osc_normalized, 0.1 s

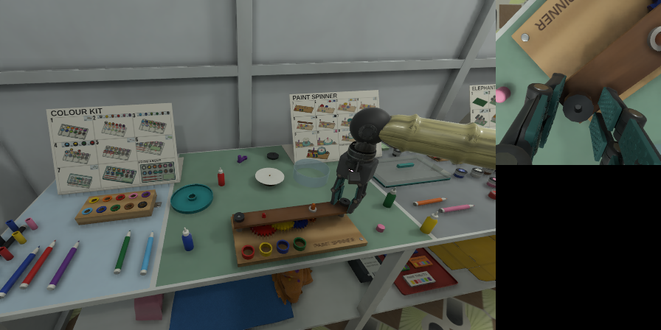R 539 -400 877, 0 0 -100, 85 52 0, 39. Base. Camera 138 -20 1304, 82 -18 -54, -21 -98 0

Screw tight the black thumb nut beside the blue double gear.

[0.002, -0.001, -0.001, -0.001, -0.007, 0.300, 0.31, 0.000, 0.000, 0.000]
